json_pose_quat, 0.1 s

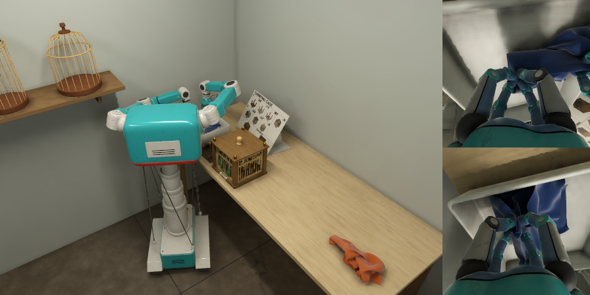R 532 -260 86, -4 -2 -100, -89 46 3, 2, tips 0 -8 121, 12 0 121, 0 8 122, -11 0 119. L 471 -148 83, 3 -21 -98, 92 -36 11, 0, tips 0 10 122, 7 0 119, 0 -4 122, -10 0 121. Base. Camera -1658 -256 1353, 81 -4 -59, -6 -100 -2
{"right": {"position": [0.532, -0.260, 0.086], "rotation": [0.023, 0.517, -0.855, -0.002], "gripper": 0.002, "thumb": [0.000, -0.008, 0.121], "index": [0.012, 0.000, 0.121], "middle": [0.000, 0.008, 0.122], "ring": [-0.011, 0.000, 0.119]}, "left": {"position": [0.471, -0.148, 0.083], "rotation": [0.097, 0.825, 0.556, -0.044], "gripper": 0.000, "thumb": [0.000, 0.010, 0.122], "index": [0.007, 0.000, 0.119], "middle": [0.000, -0.004, 0.122], "ring": [-0.010, 0.000, 0.121]}, "base": [0.000, 0.000, 0.000]}

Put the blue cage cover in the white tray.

{"right": {"position": [0.536, -0.257, 0.082], "rotation": [0.020, 0.517, -0.856, 0.000], "gripper": 0.000, "thumb": [0.000, 0.010, 0.108], "index": [-0.013, 0.000, 0.103], "middle": [0.000, -0.020, 0.100], "ring": [0.012, 0.000, 0.103]}, "left": {"position": [0.473, -0.145, 0.078], "rotation": [0.094, 0.824, 0.557, -0.038], "thumb": [0.000, -0.012, 0.108], "index": [-0.014, 0.000, 0.103], "middle": [0.000, 0.025, 0.097], "ring": [0.017, 0.000, 0.101]}}
